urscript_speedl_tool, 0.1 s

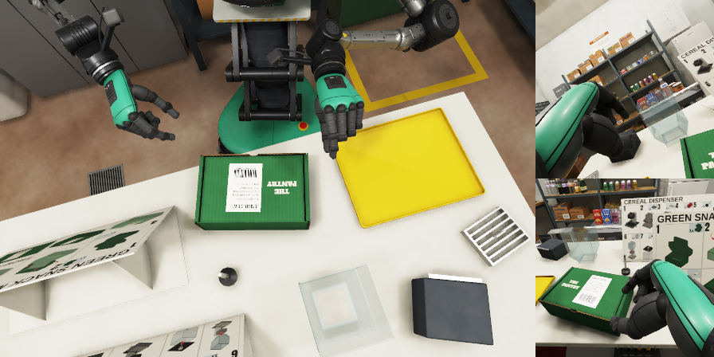R -241 574 323, 66 74 -11, -1 -14 -99, 24, tips 15 20 125, 15 74 126, 6 44 75, -10 40 66, -21 39 60. L 75 574 259, 2 63 -78, -15 77 62, 13, tips 15 -27 124, 16 -67 125, 6 -43 74, -10 -40 66, -21 -39 59. Base. Camera 1635, -7 94 33, 100 8 0

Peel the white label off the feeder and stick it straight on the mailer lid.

halt
